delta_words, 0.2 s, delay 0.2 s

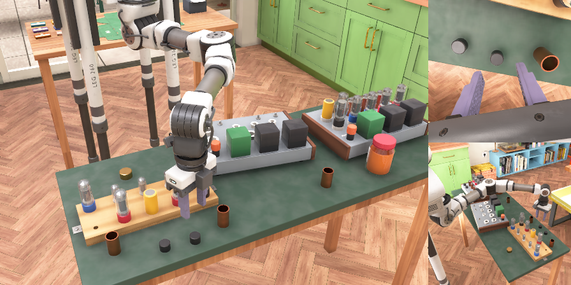R -54 629 710, 0 100 1, 64 -1 77, 44. Base. Camera 729, -1 54 84, 100 1 0

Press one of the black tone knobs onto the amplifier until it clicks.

R down 56 near 5 tipnear 1 ccw 4 B500500500
